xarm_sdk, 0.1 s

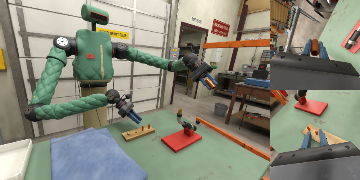R 712 170 926, 54 61 -57, 75 -66 0, 26. L 879 489 1157, 83 -4 -56, -55 -29 -78, 24. Camera 1272 -113 1276, -88 39 -26, 40 92 5
right.set_servo_cartesian([711.7, 170.4, 925.6, -179.7, -55.0, 48.3])
right.set_gripper_position(204)
left.set_servo_cartesian([879.3, 488.5, 1157.4, -125.7, -15.4, -81.9])
left.set_gripper_position(186)

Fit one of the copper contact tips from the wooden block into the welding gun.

right.set_servo_cartesian([719.6, 178.4, 911.1, -179.7, -54.9, 48.3])
left.set_servo_cartesian([879.0, 488.9, 1157.6, -125.7, -15.4, -81.9])
left.set_gripper_position(0)
